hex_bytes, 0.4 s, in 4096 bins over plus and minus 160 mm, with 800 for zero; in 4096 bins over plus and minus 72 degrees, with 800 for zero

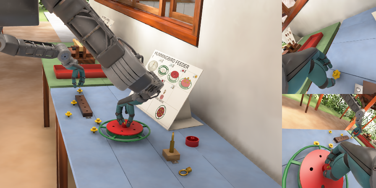R -29 581 1335, -2 100 2, -75 -3 66, 17, tips 15 29 125, 24 62 125, 6 61 125, -10 43 56. L -304 588 1829, 2 100 3, -45 4 -89, 31, tips 15 -24 124, 24 -70 125, 6 -70 125, -10 -41 66. Base. Camera 640, 2 32 95, 100 -6 0

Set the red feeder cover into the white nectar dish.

7FE8017FE800800800FA37FB79682080882280F80583D81A8008008008287E685B8017F97F9C6B7FE7AF7FF8038307F88008427FF800800800800800800
